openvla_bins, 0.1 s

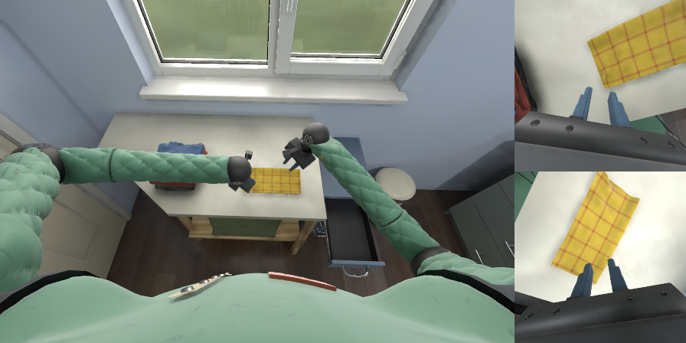R 131 -27 913, -30 44 85, -62 -76 18, 28. L -65 49 883, -2 25 97, 81 57 -13, 30. Base. Head 0 57. Camera 1638, 0 -53 -85

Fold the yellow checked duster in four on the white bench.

122 123 131 126 127 116 74 128 127 129 122 125 115 69 128 128 128 128 128
